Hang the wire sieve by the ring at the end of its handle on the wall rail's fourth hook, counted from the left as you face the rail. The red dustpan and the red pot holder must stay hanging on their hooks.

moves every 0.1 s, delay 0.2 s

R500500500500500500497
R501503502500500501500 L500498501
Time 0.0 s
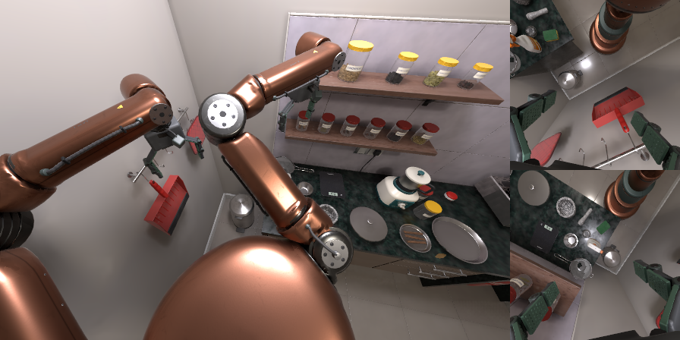C553 R539616400500600500418500442138e479567336 L432623349500600500418500443138e384571274

R502507506500500503490 L499496503
R508518513501501505500 L498490507
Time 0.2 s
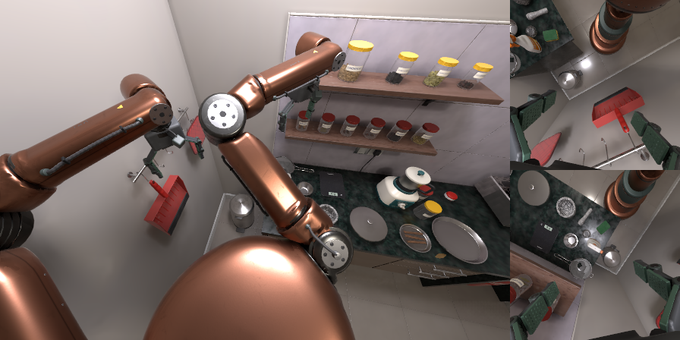C553 R539616400500600500418500442135e479567336 L432623349500600500418500443138e384572274

R514530520502501508489 L498485513
R523543523502501508500 L497479519
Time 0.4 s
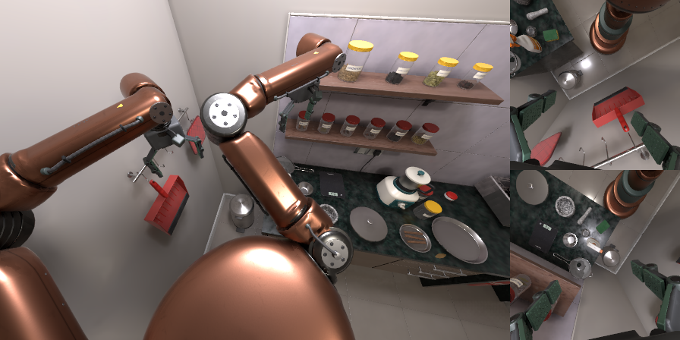C553 R540618402498600500418498442128e480567338 L432622350500600500418500443138e385571275

R531552522503500507488 L497475523
R536557517504499505500e524516529 L496473524
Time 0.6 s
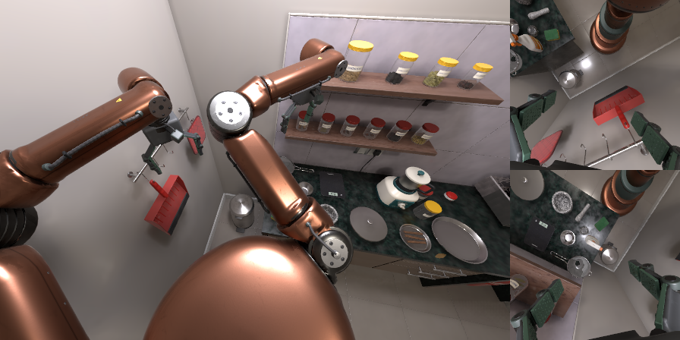C553 R543625406493600501418495443120e484569343 L431619352500600500418500443138e388571276

R539558511505499502490e521518526 L496474522
R541558506505498499500e519520524 L496478517
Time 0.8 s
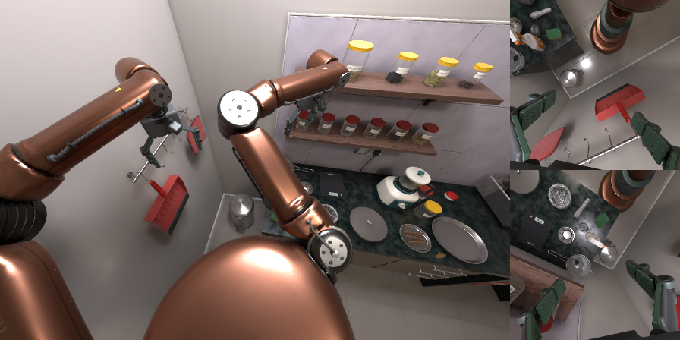C553 R549634409489599502418493443113e488572348 L430614356500600500418500443138e391569278

R542558502504498497491 L497484512
R543558500504498496500 L498491507
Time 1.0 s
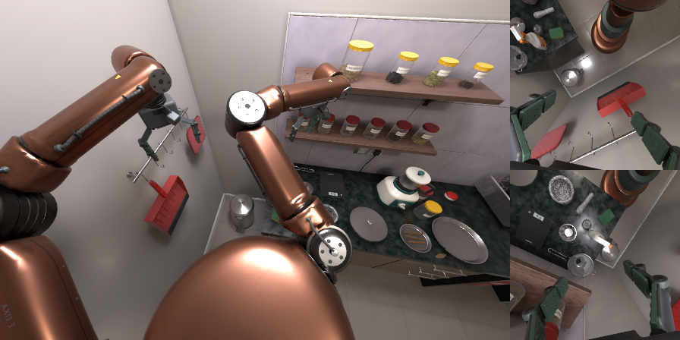C553 R555644410488599505419493442107e492575352 L430610360500600499418500443138e395568281

R543558499504497494491 L499496504
R543557497504497493500
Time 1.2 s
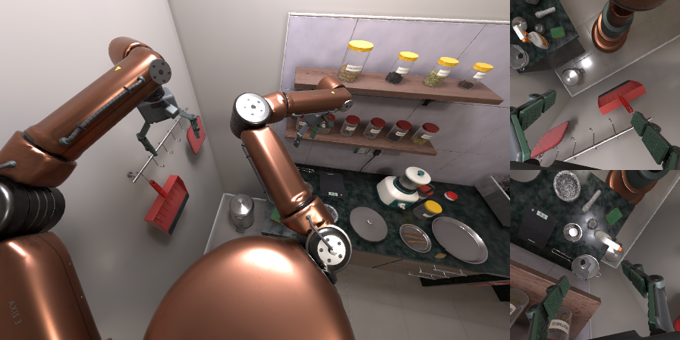C553 R562654411490599507420496440100e495579357 L429608362500600500418500443138e398568282

R543557496504497492492
R543557495504496491500
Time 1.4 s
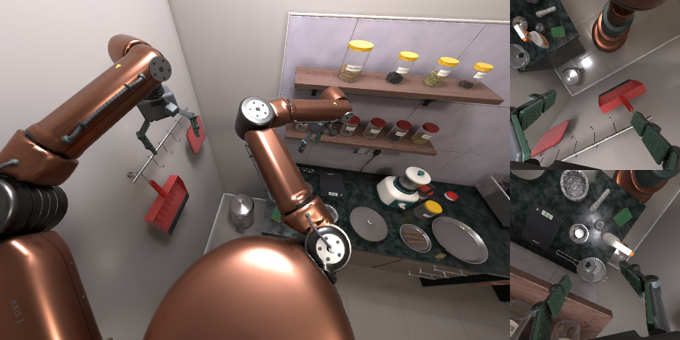C553 R569663411493599509421500439095e497584360 L429608362500600500418500443138e398568282

R543558496504496490492
R542559496504495489500
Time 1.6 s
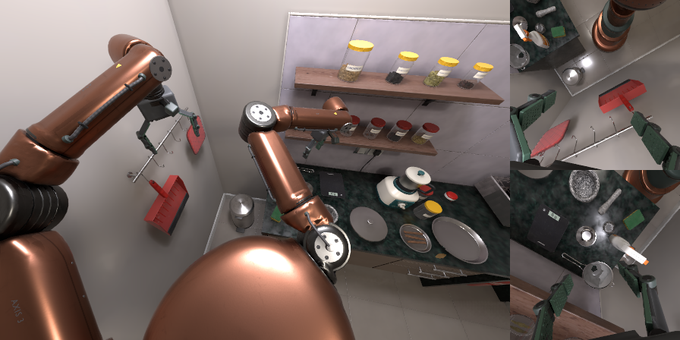C553 R577673410497599511422505437089e500590363 L429608362500600500418500443138e398568282

R541559496504495488491
R540559497503494488500e510546511
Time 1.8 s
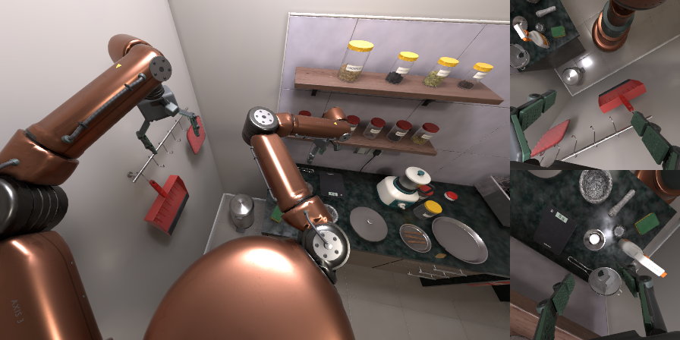C553 R584683410503599513424510435083e502597366 L429608362500600500418500443138e398568282

R539560498503494487489
R537561501503493486500
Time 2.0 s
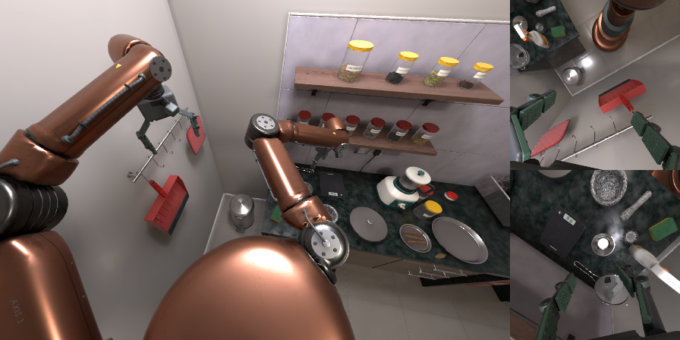C553 R591693409509599515427516433076e504605368 L429608362500600500418500443138e398568282

R535563503503492485489
R530564508503491484500
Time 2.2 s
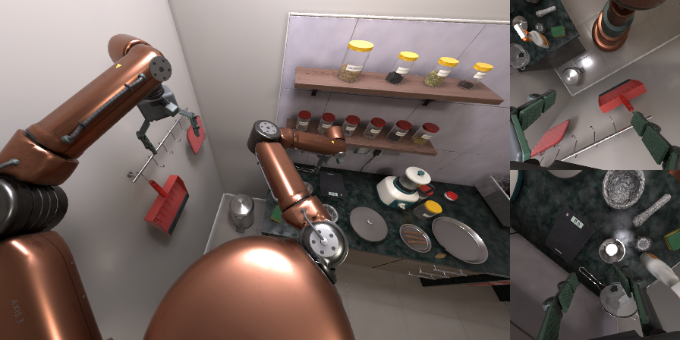C553 R597703409515597516431522431069e506613370 L429608362500600500418500443138e398568282

R524565513502490483500e496582487
R515564521501488482500e492587479
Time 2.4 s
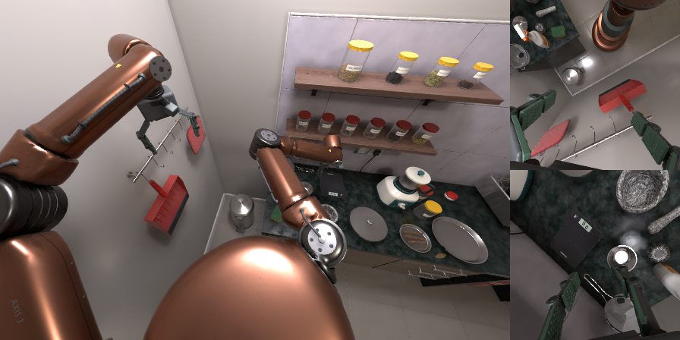C553 R603713410523596519437529428062e506624369 L429608362500600500418500443138e398568282

R504562530501487482500e491590470
R490555539500486484500e492576469
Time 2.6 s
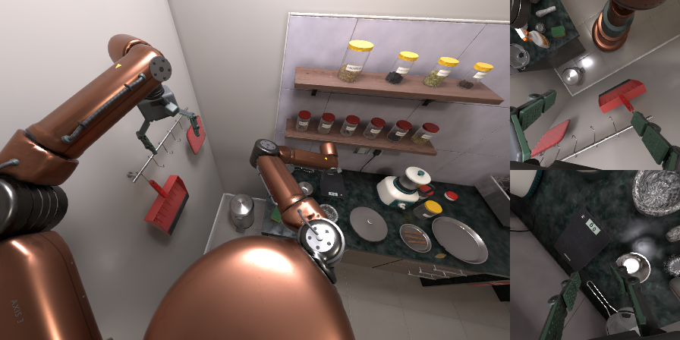C553 R607724413531593521444535425062e506638367 L429608362500600500418500443138e398568282

R476546547499486486500
R465534551499486488500
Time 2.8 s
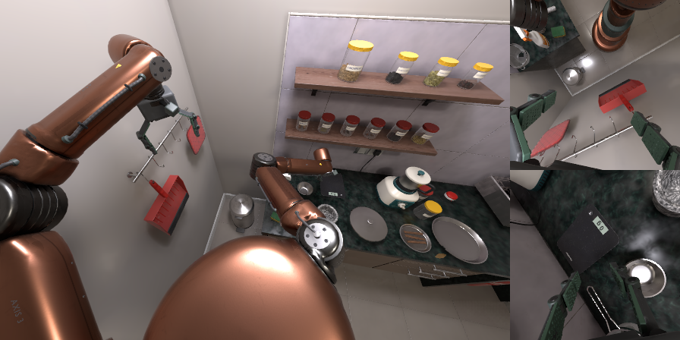C553 R607734419538589523454540421062e505652362 L429608362500600500418500443138e398568282

R459523552499487491500
R456514550498489494500
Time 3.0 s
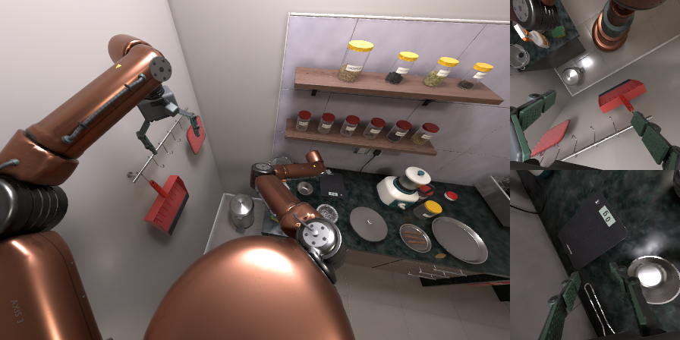C553 R602740427543587525463542417062e504658359 L429608362500600500418500443138e398568282

R457508546498491496500
R460504541498492497500
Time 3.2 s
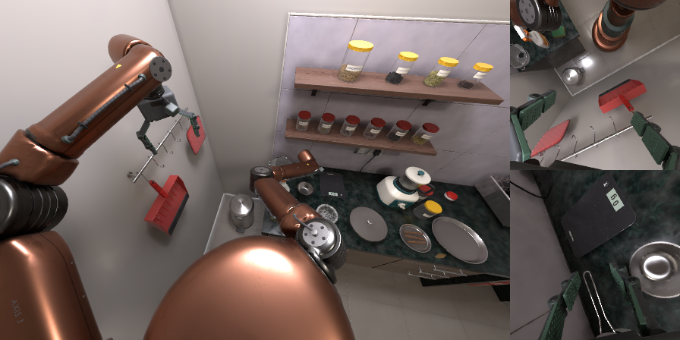C553 R595743435545585527471542414062e504659358 L429608362500600500418500443138e398568282

R465501535499493498500
R472499528499495499500
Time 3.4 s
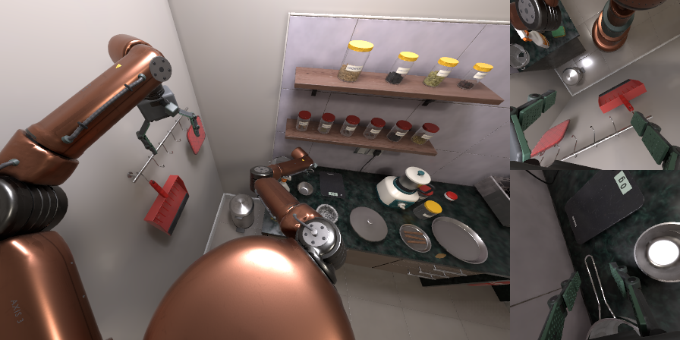C553 R588745442545585527475541412062e504659359 L429608362500600500418500443138e398568282

R480498520499496500500
R488498511
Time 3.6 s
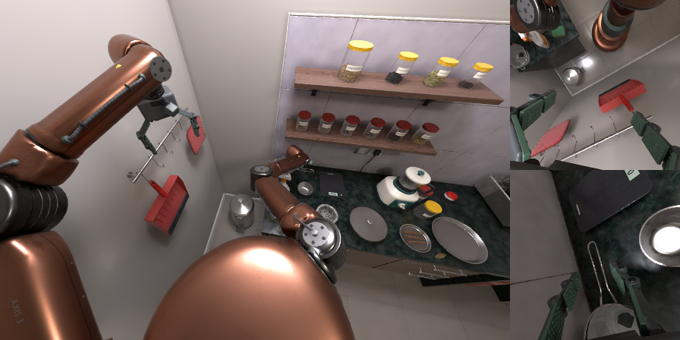C553 R583745447546584528479541411062e505658359 L429608362500600500418500443138e398568282

hold
hold
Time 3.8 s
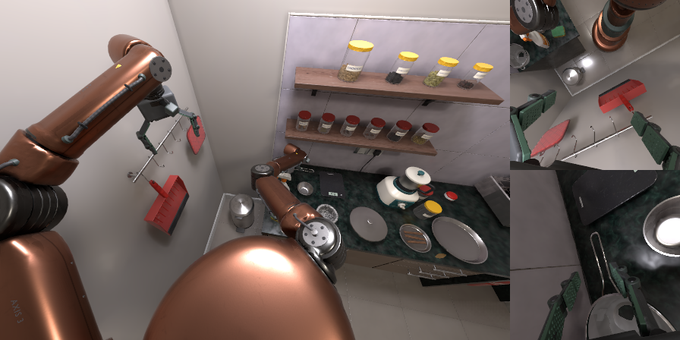C553 R581744450545585528480540411062e506658360 L429608362500600500418500443138e398568282

hold
R499500500
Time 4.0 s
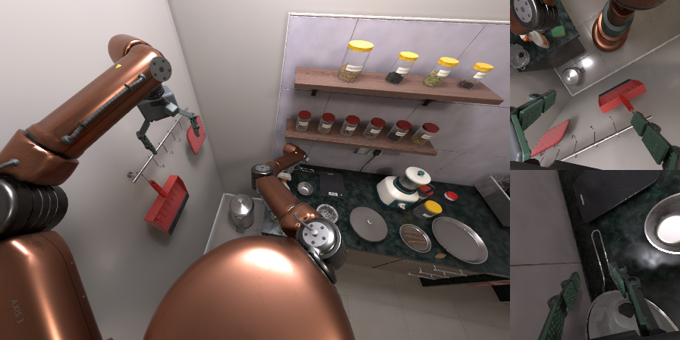C553 R580744450545585529481540411062e506657360 L429608362500600500418500443138e398568282

hold
R500500500
hold
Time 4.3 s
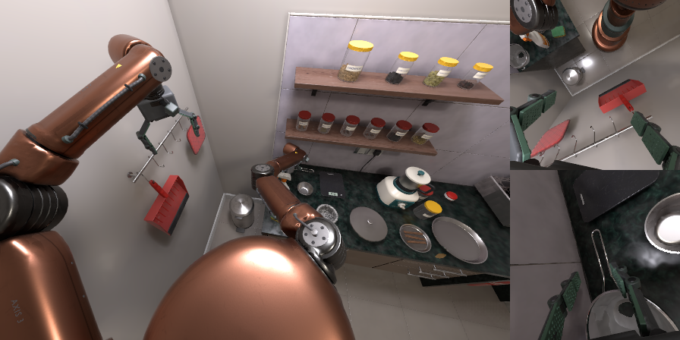C553 R580744450545585529481540411062e506657360 L429608362500600500418500443138e398568282

R499501499499499502500
R497503497498498505500
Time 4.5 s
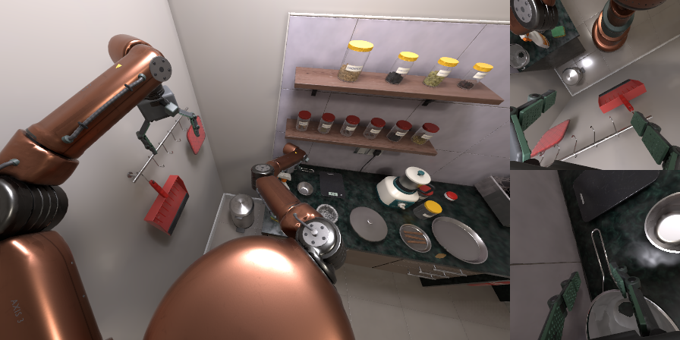C553 R580744450545585529481540411062e506657360 L429608362500600500418500443138e398568282

R495506495496497509500
R494509494494495512500
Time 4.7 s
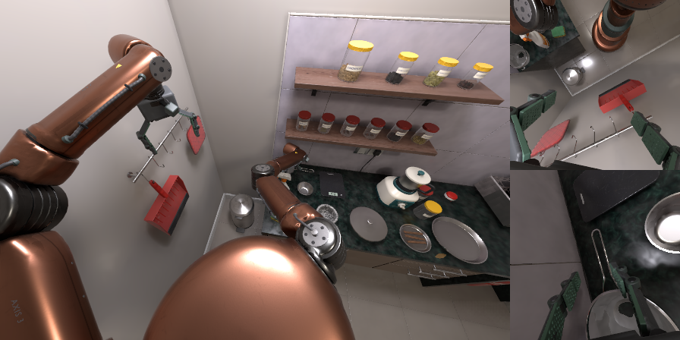C553 R580745450544585528481540410062e506657360 L429608362500600500418500443138e398568282

R495514495494495513500
R497520497495495512500
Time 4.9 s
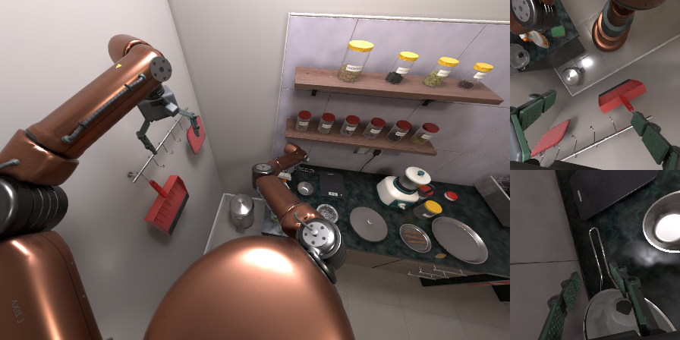C553 R579746450539588527480537409062e508656361 L429608362500600500418500443138e398568282

R502525501497497508500
R504527504
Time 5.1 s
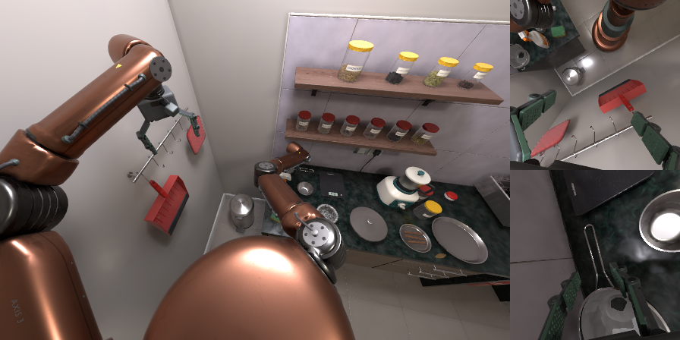C553 R578748449531592525481532407062e512656363 L429608362500600500418500443138e398568282

R505523504
R504516503
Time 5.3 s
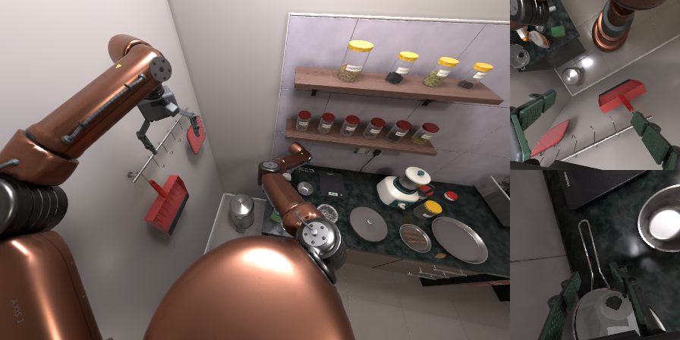C553 R579752449526593524481529406062e517658364 L429608362500600500418500443138e398568282

R502508502
hold
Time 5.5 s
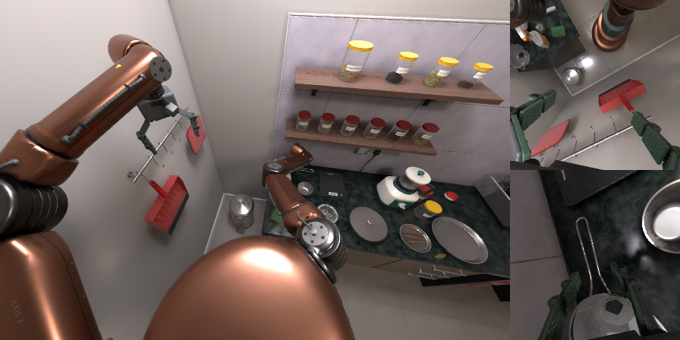C553 R579757450526594523481529406062e520660363 L429608362500600500418500443138e398568282

hold
R500500500500500500460
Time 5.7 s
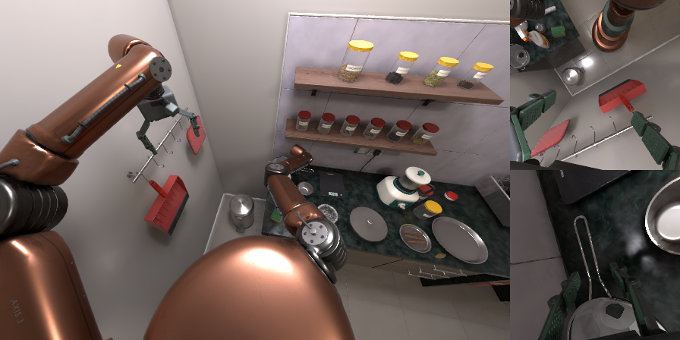C553 R580758450526594523481529406062e521660363 L429608362500600500418500443138e398568282

R500500499500500500460
R500499499500500500460
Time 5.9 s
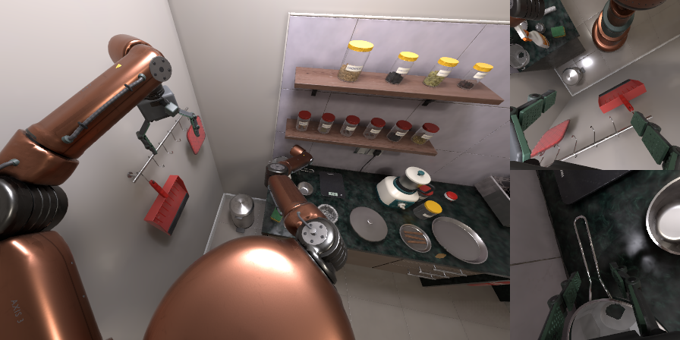C553 R580758450526594524481529406062e521660363 L429608362500600500418500443138e398568282

R500499499500500500460
R499499500500500500460
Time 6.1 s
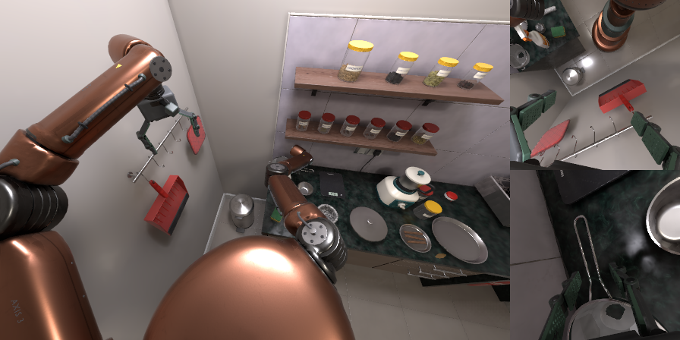C553 R580758450526594523481529406052e521660363 L429608362500600500418500443138e398568282

R500499500500500500461
hold
